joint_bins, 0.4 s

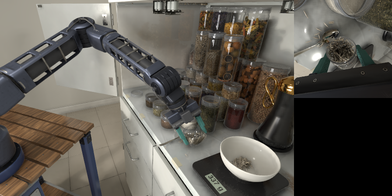R joints 95 -69 96 116 93 50 17, 791 237 41, 52 2 -86, 69 58 43, 67. Camera 818 -293 453, -33 83 -46, 93 37 0

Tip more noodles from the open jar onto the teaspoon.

128 127 128 127 127 127 129 141
